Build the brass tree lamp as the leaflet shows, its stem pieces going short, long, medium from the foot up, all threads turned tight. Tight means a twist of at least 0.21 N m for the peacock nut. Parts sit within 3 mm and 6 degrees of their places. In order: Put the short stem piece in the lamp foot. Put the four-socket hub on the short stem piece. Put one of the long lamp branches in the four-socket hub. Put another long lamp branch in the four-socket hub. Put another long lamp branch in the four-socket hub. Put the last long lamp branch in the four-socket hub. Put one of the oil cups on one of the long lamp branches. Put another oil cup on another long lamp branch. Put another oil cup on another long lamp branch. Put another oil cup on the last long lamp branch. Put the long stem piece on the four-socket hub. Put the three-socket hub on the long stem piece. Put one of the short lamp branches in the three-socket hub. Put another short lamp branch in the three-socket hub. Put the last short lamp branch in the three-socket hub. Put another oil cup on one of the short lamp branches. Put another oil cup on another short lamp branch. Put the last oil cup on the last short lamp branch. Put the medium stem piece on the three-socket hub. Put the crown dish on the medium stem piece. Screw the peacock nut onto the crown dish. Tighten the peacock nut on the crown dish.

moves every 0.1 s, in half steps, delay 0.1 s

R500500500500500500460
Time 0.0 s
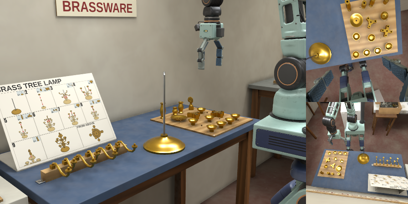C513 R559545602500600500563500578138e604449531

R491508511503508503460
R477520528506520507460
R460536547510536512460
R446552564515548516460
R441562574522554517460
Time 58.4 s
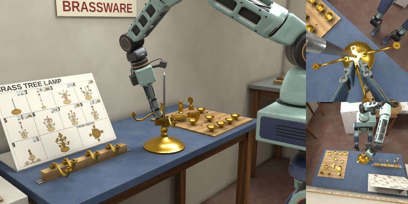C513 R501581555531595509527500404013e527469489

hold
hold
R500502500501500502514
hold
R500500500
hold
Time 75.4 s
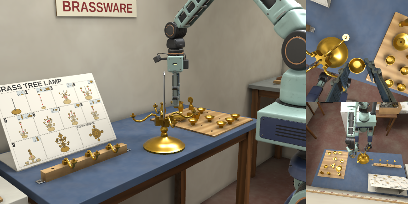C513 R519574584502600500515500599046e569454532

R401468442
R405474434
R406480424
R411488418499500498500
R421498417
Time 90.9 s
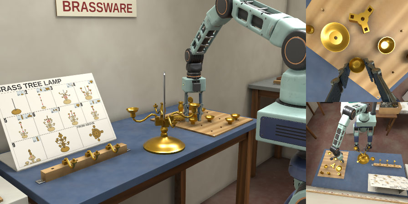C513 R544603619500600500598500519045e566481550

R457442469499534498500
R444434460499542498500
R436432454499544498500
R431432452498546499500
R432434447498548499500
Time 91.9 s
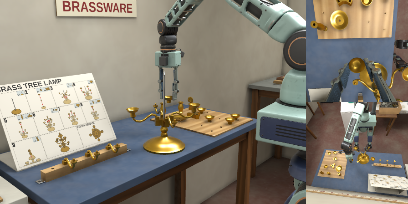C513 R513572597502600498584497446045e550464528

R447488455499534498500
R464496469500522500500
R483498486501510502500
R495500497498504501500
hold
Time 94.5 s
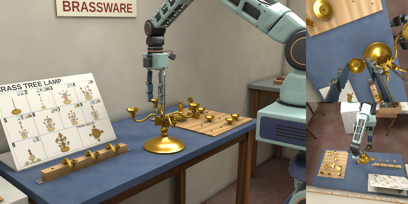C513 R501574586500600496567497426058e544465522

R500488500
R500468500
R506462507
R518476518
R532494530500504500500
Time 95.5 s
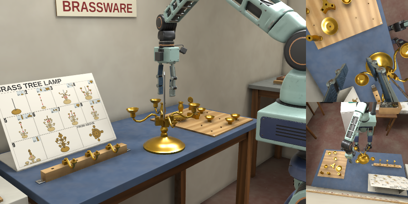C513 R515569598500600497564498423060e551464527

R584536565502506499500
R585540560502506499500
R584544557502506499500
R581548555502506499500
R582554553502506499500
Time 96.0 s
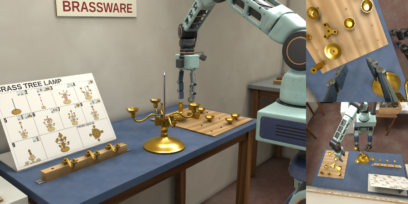C513 R538579614500600498559498419060e558470539

R582556551502506499500
R579554549502506499500
R573552549502506499500
R561544542502506501500
R545530532
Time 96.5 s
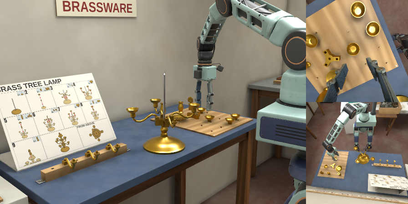C513 R559594628501600498555498416060e568482551

R527514519502502499500
R511504507
hold
R500500500
hold
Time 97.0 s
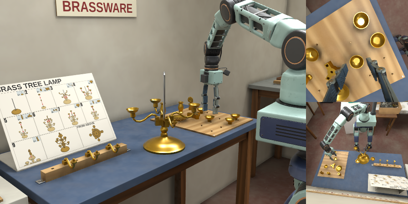C513 R566598632500600499553499415060e571486554

R498510501
R498526501
R498538501
R501536502
R501524502
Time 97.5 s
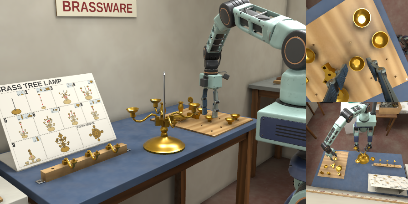C513 R566604632500600499553499415060e571489556

R500512500
hold
hold
hold
R500500500500500500474
hold
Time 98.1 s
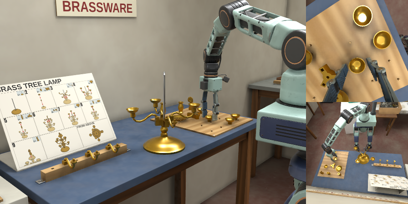C513 R566606632500600499553499415060e571491556

hold
hold
hold
hold
R500494500
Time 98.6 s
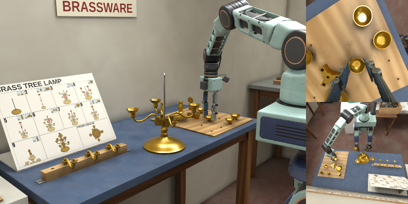C513 R566606632500600499553499415046e571491556

R500484500
R496474493
R488466481502502499500
R475454466
R463440446500504500500
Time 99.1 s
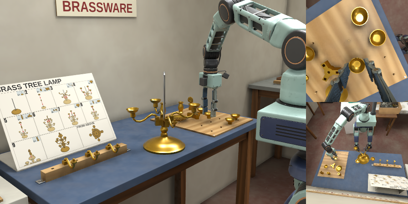C513 R563598629500600501552500415046e569483552

R454432430
R451430421500504500500
R447430413500506500500
R447434407498506501500
R449436405498504501500
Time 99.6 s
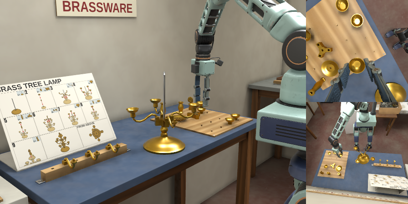C513 R551582610500600502548502413046e563464538

R450440402498504501500
R451446398498506499500
R453454397499506498500
R454460393500504500500
R456468388498504501500
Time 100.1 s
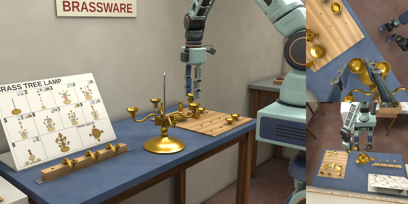C513 R537567583500600503544502410046e561447515

R458480387498504501500
R461490382500504500500
R463500382500506500500
R463510384498506501500
R463520388498504501500
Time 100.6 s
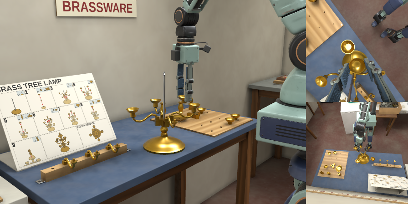C513 R526563552500600504540504408046e565437494

R460524393500504500500
R464522406500504500500
R472516433
R480508462
R491502484
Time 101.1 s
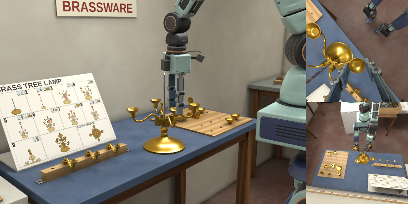C513 R516569528500600504537504407046e563435484

hold
hold
hold
R500502500
R502506501500502500500
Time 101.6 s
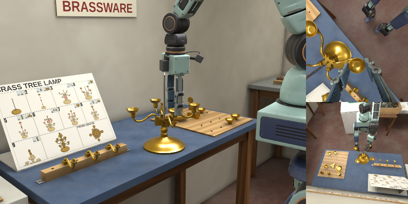C513 R516569527500600504537504407046e563436483

R502510501
R501510502
R500508500
R500506500
R500506500
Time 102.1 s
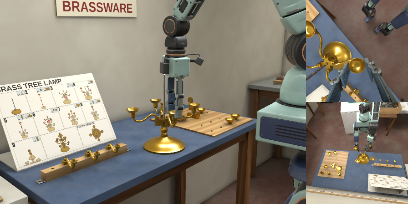C513 R516571527500600504537504407046e562436484

R500508500
R500510500
R501510502
R499508502
R500500500500500500500
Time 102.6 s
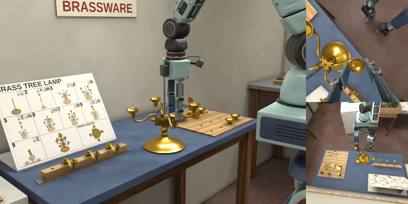C513 R516573527500600503537503407046e560437484

hold
hold
hold
hold
R500500500500500500514
hold
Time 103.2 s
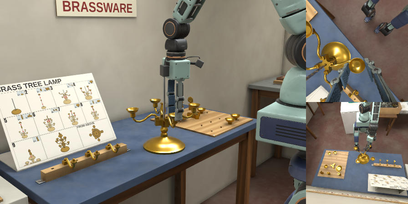C513 R516573527500600503537503407046e560437484

hold
hold
R500498500
R500482500
R500462500
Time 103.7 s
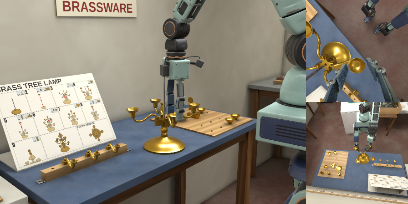C513 R516572527500600503537503407060e560437484

R509462510499496498500
R518474526501490496500
R529484550502484493500
R536486566503478491500
R541488588505472490500
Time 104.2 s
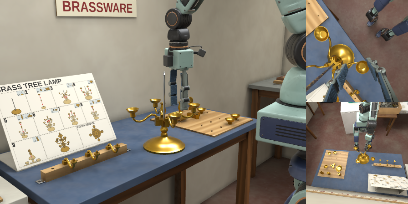C513 R521565534503600504545503411060e565434485

R542492606507466488500
R535498617507464488500
R525502618509466489500
R514508623512466490500
R504512620512466490500
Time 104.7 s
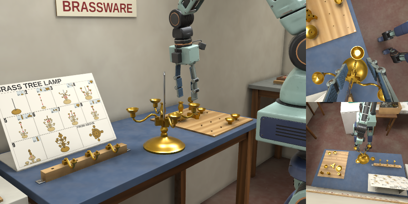C513 R530564564511599512570501429060e561438495

R494516621512466490500
R485520619512466492500
R475524618512464492500
R467528614513466494500
R460532612515466495500
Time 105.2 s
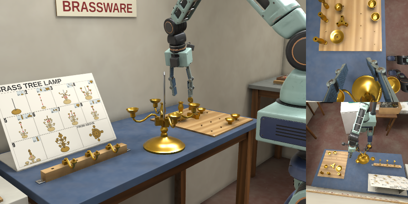C513 R527570599513596526591499458060e551453515

R455536609516466497500
R450540607516464497500
R450544605516464497500
R452548598515466500500
R456548590515468500500
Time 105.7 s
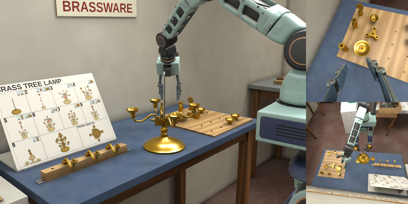C513 R517580625507592539599498486060e547468528

R467542572513474500500
R477532551509482502500
R488518529507490502500
R494506508503496503500
hold
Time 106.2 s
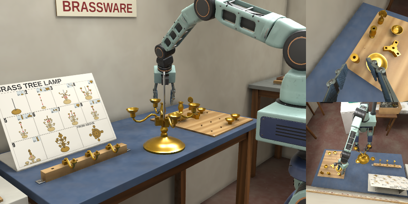C513 R511589640500589546600498503060e547483538

R498498499
R498502501500500500483
R498514507
R497530518
R497544524501500502500
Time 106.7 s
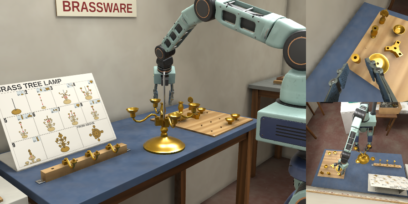C513 R511591640500589546600499503046e547484539

R497548526
R499542523
R499534519
R499520511
hold
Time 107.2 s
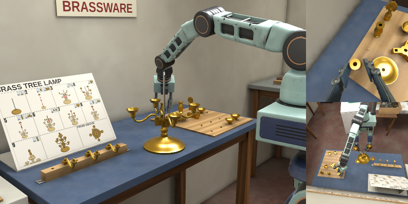C513 R511602646499589546600500503043e547498544

R498500501
R500500500
R500500500500500500473
hold
R500500500
hold
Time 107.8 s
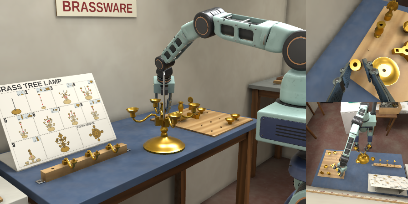C513 R511602646499589546600500503032e547498544

R500500500
R500492500
R500484500
R498474494502502499500
R499472484
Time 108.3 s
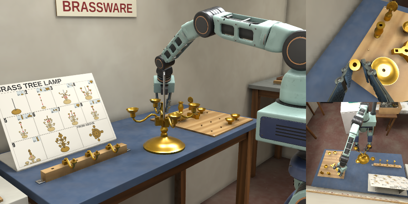C513 R511601646499589546600500503029e548497544

R500466471500504500500
R501460460
R498448438500508500500
R499436419499510498500
R499426406499512498500
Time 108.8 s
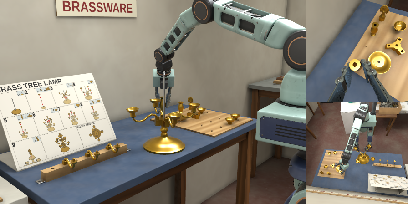C513 R510590635501588547600500498029e543479532

R500424408499516498500
R500424408499518498500
R499422406498518499500
R500420408498518501500
R500420410499520498500
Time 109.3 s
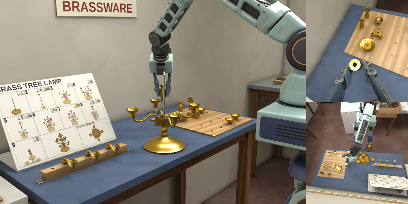C513 R509571613507588547599500486029e542462514

R498420409499522498500
R497418407499524498500
R498418411499524498500e525458436
R499418413499524498500
R498418411500528500500
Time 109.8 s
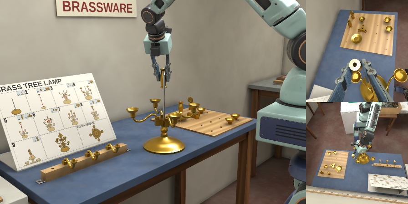C513 R508547586517588544594500465029e547447491

R497420405500530500500
R497428405499528498500
R495438407499528498500
R496458422499524498500
R496476443499518498500
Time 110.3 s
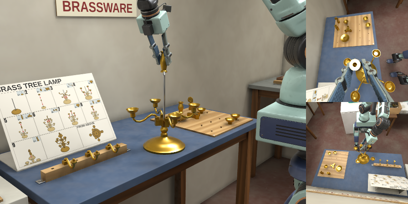C513 R507528561527588539582500443029e553441478

R497490468
R498494488500504500500
hold
hold
hold
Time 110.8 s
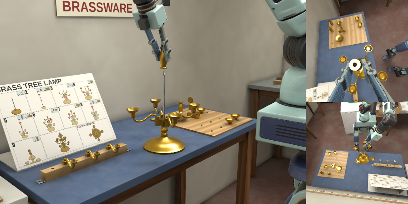C513 R507527556530588537578500438029e553441477

R500502500
R502506499
R502510499
R502510499
R502508499
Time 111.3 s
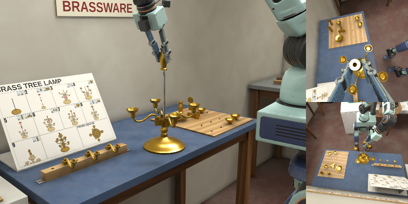C513 R507528556530588537578500438029e553441477

R500506500
R500506500
R500506500
R500508500
R499508498
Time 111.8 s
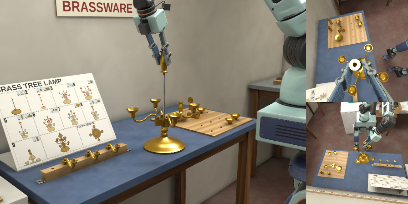C513 R507531556530588537578500438029e552441477

hold
R500500500
R500500500499500502500
hold
hold
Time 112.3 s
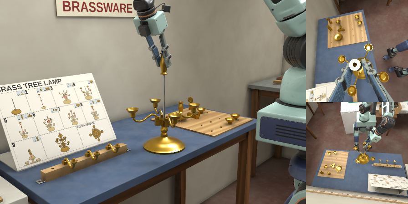C513 R507532556529588537578500438029e552442477

hold
R500518500
R500546500
R500570500
R499582498
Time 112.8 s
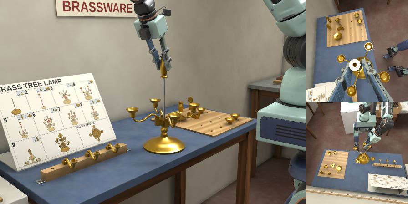C513 R507537556529588537578500438029e551443477

R499590498
R500590500
R500586500
R499586498
R499574498
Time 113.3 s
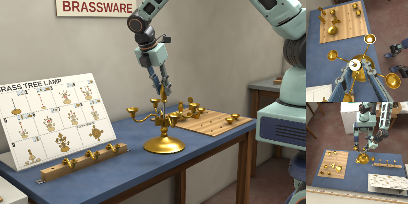C513 R507561556529588537578500438029e541451478

R500554500
R500534500
R500520500
R499510498
hold
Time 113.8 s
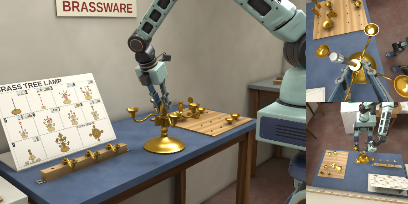C513 R507575556529588537578500438029e535457479

hold
R500498500499500498514
hold
hold
hold
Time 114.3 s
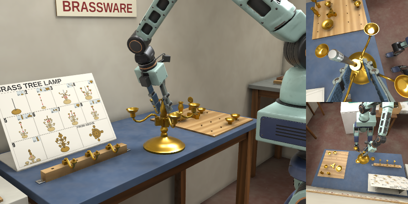C513 R507575556530588536578499438043e534458479

hold
R497490497
R493478492
R490470486
R489466484
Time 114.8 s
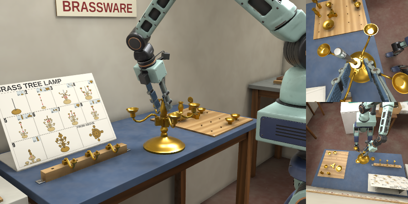C513 R506572554530588536578499438043e535457479

R490454488500496500500
R496440493500494500500
R511442509500492500500
R526454532500492500500
R544472558498490501500
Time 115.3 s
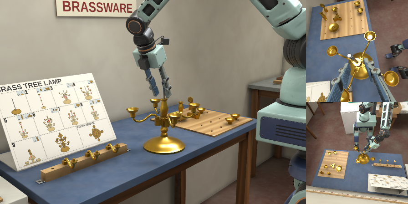C513 R507557555527588538582500442043e543448477

R559484578498486501500
R567498593498484501500
R569508598498482501500
R566518601498480501500
R562524603499476502500
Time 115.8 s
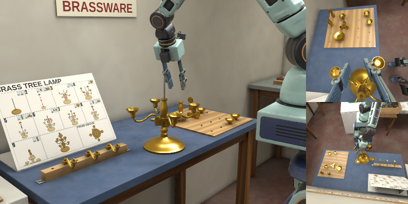C513 R523557577521589539589499454043e549444487

R558532604499474502500
R552538604500474500500
R541546603500472500500
R534554600498470501500
R529562598497470503500
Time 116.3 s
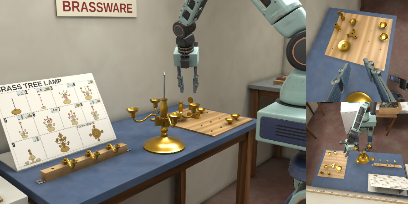C513 R537568604511591541597498477043e554448508

R522572596497468503500
R524580593498466501500
R526582586498464501500
R532578578496462501500
R541572573496464501500
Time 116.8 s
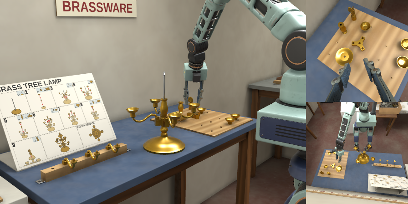C513 R545588629498592539600498508043e565462537

R538554558499470502500
R530538539501478502500
R515518521501488502500
hold
hold
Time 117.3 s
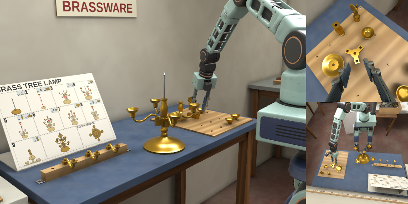C513 R554599640490593536596500528043e582474552

R499500498500500500500
R500502500500500500487
R497516505
R495534510
R495542512
